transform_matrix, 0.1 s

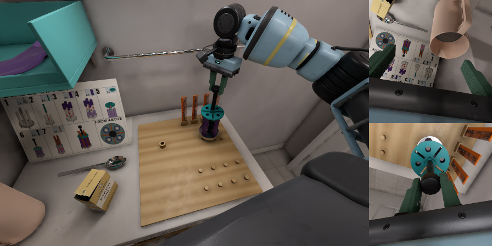R 552 -310 273, 1 1 -100, 91 41 1, 30. L 355 348 361, 43 1 -90, 0 100 1, 110. Base. Camera 167 -30 561, 65 -26 -71, -37 -93 0
right matrix: -0.406 0.914 0.010 0.552 0.914 0.406 0.007 -0.310 0.002 0.012 -1.000 0.273; gripper: 0.030
left matrix: -0.904 -0.002 0.427 0.355 0.001 1.000 0.005 0.348 -0.427 0.005 -0.904 0.361; gripper: 0.110
base: 0.000 0.000 0.000

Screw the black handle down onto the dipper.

right matrix: -0.398 0.917 0.010 0.551 0.917 0.398 0.007 -0.309 0.002 0.012 -1.000 0.265; gripper: 0.020
left matrix: -0.905 -0.001 0.426 0.355 0.001 1.000 0.005 0.348 -0.426 0.005 -0.905 0.361
